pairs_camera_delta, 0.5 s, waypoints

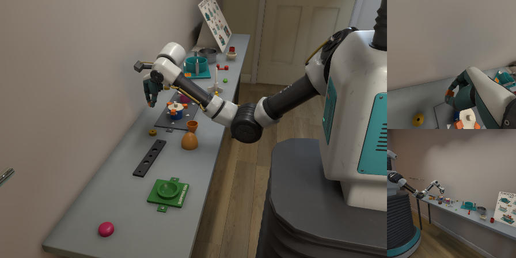R -154 -97 1094, -9 87 49, -54 -46 71, 3, tips 15 34 124, 16 60 125, 7 45 63, -10 43 56, -22 42 50. Base. Camera 1403, 0 -84 -55

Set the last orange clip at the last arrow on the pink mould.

position x=+48 y=-56 z=+92 rotation rx=+0.3 ry=+10.1 rz=+5.9 grip=-3 thumb thumb_x=+2 thumb_y=+14 thumb_z=-4 index index_x=+2 index_y=-14 index_z=-5 middle middle_x=+0 middle_y=+0 middle_z=+0 ring ring_x=+0 ring_y=+0 ring_z=+0 little little_x=+0 little_y=+0 little_z=+0
